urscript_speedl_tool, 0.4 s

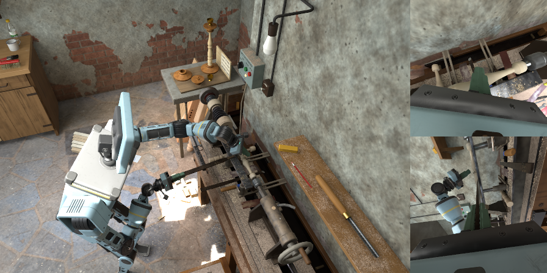R -134 1451 1087, 91 -9 41, 9 100 2, 7. L 228 1367 1166, 65 76 -2, -20 15 -97, 0. Base. Camera 2450, 0 72 69, 100 1 0

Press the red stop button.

speedl(in_tool([0.000, 0.000, 0.000, 0.00, 0.00, 0.00]), a=5) # right
rq_move(255) # right
speedl(in_tool([0.000, 0.000, 0.000, 0.00, 0.00, 0.00]), a=5) # left
rq_move(254) # left
set_base([0.000, 0.000, 0.000])
